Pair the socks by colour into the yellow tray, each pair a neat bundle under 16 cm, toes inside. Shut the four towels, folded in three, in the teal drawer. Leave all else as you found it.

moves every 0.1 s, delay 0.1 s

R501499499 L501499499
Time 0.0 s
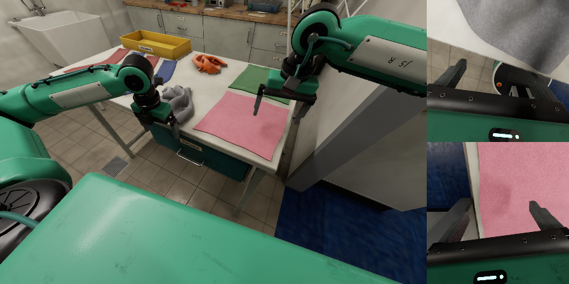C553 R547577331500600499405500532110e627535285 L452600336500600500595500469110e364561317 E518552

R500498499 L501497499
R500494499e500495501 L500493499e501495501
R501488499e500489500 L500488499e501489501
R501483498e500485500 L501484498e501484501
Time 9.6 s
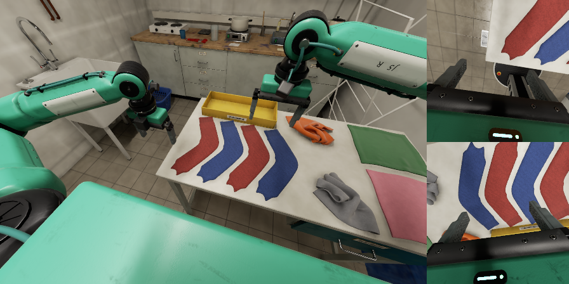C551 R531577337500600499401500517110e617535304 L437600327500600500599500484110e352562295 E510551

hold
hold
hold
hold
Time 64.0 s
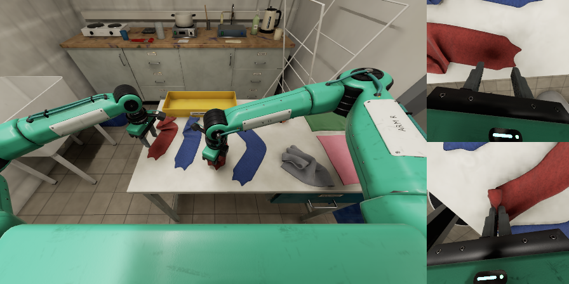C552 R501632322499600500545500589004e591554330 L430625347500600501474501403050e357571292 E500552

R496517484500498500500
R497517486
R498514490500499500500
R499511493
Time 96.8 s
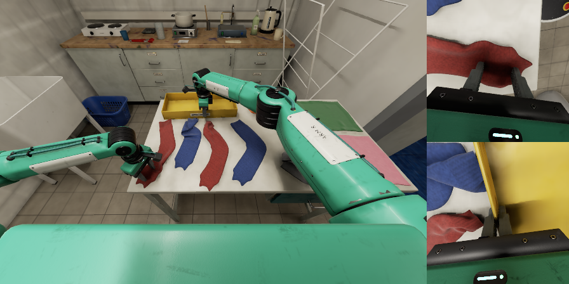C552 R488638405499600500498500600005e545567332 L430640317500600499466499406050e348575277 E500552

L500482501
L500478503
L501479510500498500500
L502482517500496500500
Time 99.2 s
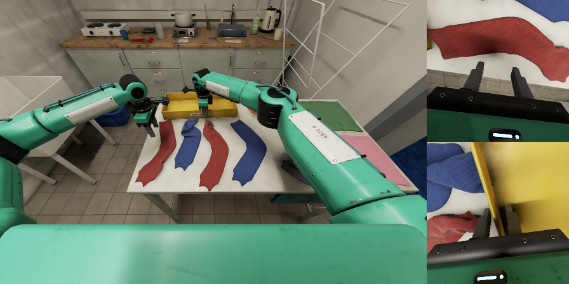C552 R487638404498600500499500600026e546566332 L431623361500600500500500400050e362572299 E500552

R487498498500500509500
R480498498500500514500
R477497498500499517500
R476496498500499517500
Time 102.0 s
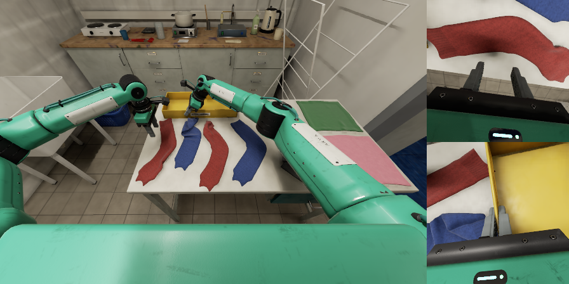C552 R461635404443582498497500600005e549578331 L431623361500600500500500400050e362572299 E500552

L502501507500500501490
L503503516
L505506526500500500500
L506508533
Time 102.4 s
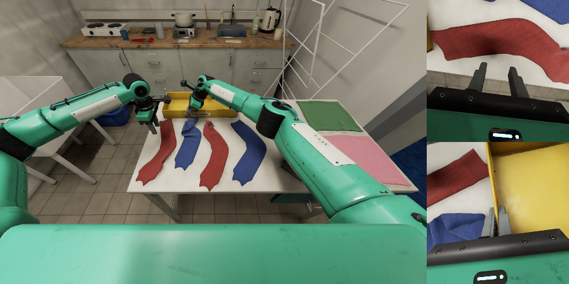C552 R461635404443582498497500600005e549578331 L432625368500600500500500400040e366573303 E500552

L507508535
L507508535
L506509534
L506510531
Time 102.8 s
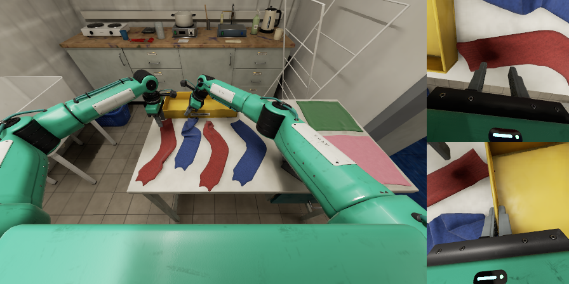C552 R461635404443582499497500600005e549578330 L434630384500600499500499400040e377575312 E500552

R501498498 L505513522e519503513
L503516512
L502516505
L501516501
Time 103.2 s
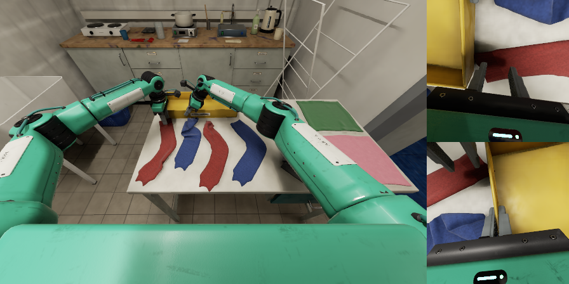C552 R461635404443582498497500600005e549578330 L435637391500600500500500400040e382577315 E500552

L501512500
L502507499
L501503498
hold
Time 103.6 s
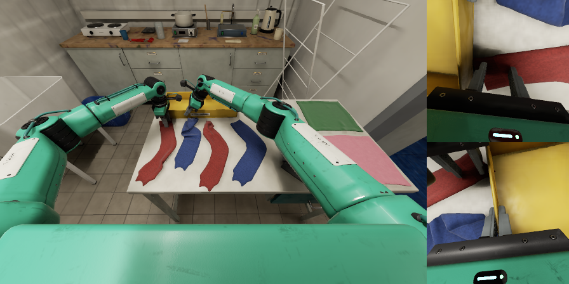C552 R461635404443582498497500600005e549578330 L435641391500600500500500400040e383579315 E500552

L501499499
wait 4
L500498498
hold
L501498499
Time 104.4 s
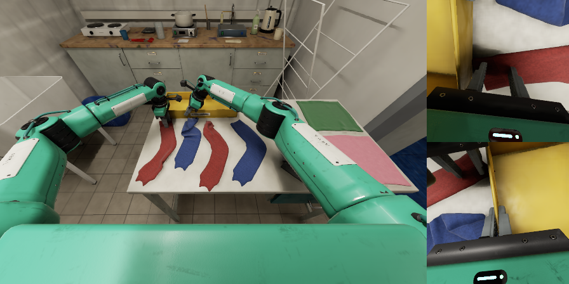C552 R461635404443582498497500600005e549578330 L435641391500600500500500400040e383579315 E500552

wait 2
L501499499
L501501499
L501502499
L501502499
L501502498
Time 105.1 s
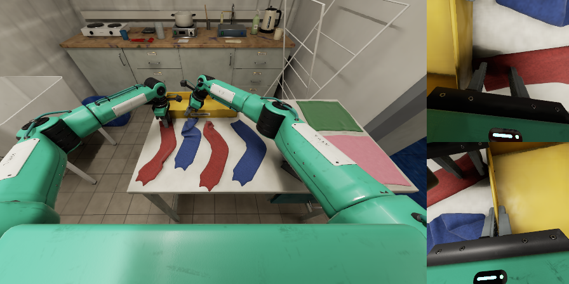C552 R461635404443582498497500600005e549578330 L435642391500600500500500400040e383580315 E500552

L500503498
L500503499
hold
hold
hold
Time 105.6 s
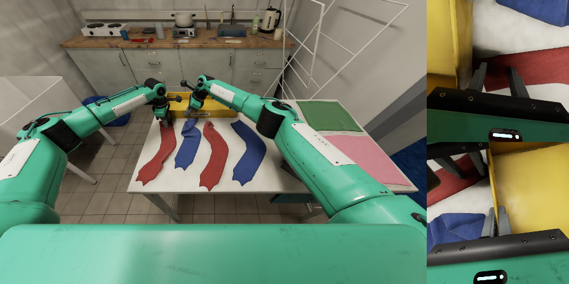C552 R461635404443582498497500600005e549578331 L435642391500600500500500400040e383580315 E500552

L501503499500500500490
L501502499500500500490
L500502498500500500490
L500503498500500500490
L500502498499500500490
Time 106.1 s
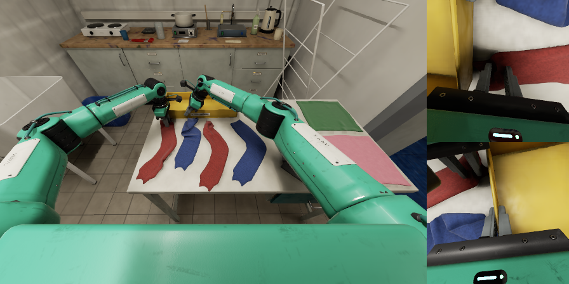C552 R461635404443582498497500600005e549578330 L435642391500600501500501400021e383580315 E500552

L500502498499500500490
L501503498500500500493
L501503498500500500494
hold
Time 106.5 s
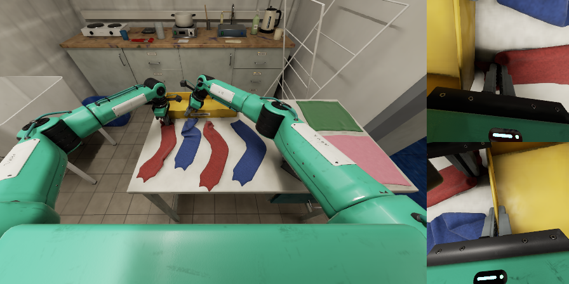C552 R461635403443582497496500600005e548578331 L435642392500600501500501400006e383580315 E500552

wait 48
L501502497
L501501496
L501500496
L501498495
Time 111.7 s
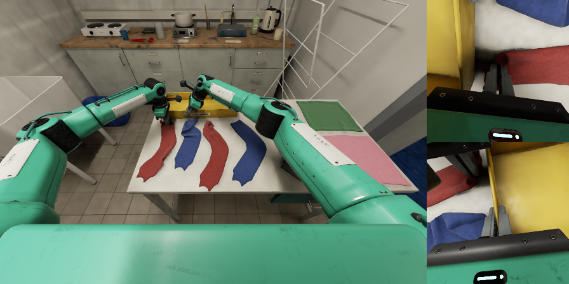C552 R461635403443582497496500600005e548578330 L435642391500600501500501400005e383580315 E500552

L501497494
L501497493
L500498492
L500499492
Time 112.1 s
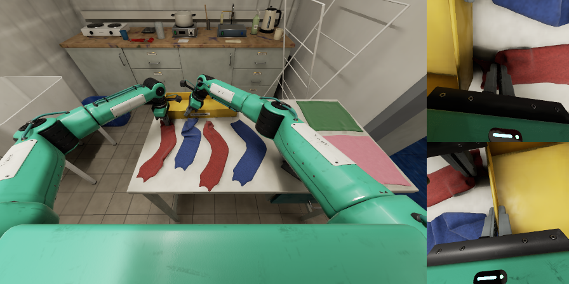C552 R461635403443582497495501600005e548578330 L435641389500600501500501400006e381580314 E500552

L500499492499500501490
L500499492
L500499491
L501500491
